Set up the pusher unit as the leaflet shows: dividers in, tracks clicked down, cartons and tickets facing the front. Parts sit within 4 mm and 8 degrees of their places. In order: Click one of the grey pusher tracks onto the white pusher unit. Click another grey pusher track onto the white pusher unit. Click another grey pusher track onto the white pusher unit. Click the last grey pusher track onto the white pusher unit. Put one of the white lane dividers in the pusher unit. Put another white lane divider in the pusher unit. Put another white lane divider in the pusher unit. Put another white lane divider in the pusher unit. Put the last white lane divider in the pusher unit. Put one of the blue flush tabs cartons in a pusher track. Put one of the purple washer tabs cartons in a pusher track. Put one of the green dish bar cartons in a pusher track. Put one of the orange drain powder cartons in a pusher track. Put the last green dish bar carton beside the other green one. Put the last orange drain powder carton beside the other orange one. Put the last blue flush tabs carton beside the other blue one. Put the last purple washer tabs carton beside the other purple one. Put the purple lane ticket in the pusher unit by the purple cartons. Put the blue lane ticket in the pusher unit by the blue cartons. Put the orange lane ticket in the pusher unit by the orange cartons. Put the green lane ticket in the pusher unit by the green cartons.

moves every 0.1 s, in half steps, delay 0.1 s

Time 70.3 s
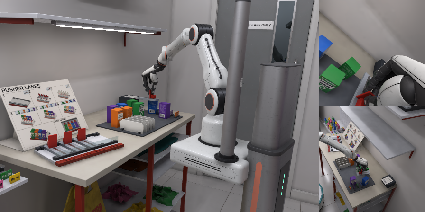C513 R491588732512598517420500560000t521555676i533576678m509576678r486560580l469559573e549497614

R511460457502538498500
R510466455502536498500
R508470453502536498500
R508474451500536498500
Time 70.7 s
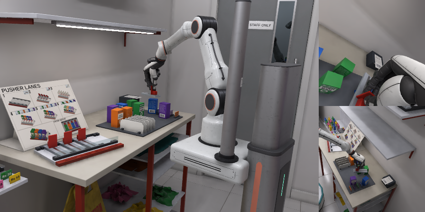C513 R494580723517598514439499579000t521555676i533576678m509576678r486560580l469560572e550489602

R507478444500538498500
R505480440502540498500
R503484430502546498500
R498488419502552498500
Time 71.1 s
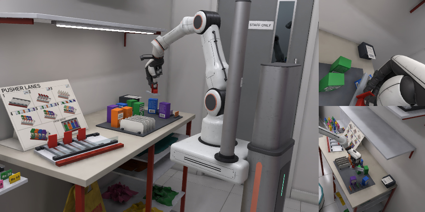C513 R495575709520598510469497595000t521555676i533576678m509576678r486560580l469560572e551483589

R490494406504560499500
R481502391504568500500
R473514380504574502500
R463524378504574502500
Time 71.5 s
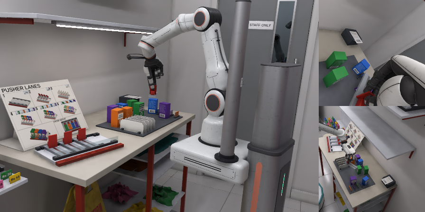C513 R493575690520598505511493599000t521556676i533576678m509576678r486560580l469560572e550482583

R453530379503574504500
R446536382501570506500
R444538386499568506500
R439540388497566506500
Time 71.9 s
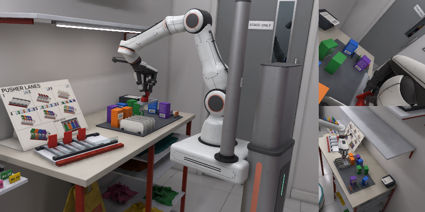C513 R483581665515599501561490579000t521556676i533576678m509576678r486560580l469560572e540484581

R433540391497564508500
R427540392497564510500
R424536396497562510500
R422532400497560510500
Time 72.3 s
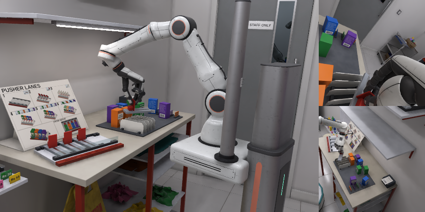C513 R467589641507600497591495541000t521556676i533576678m509576678r486560580l469560572e525492583

R415528403497560510500
R409524406495560509500
R404520409495560509500
R400514411495562511500
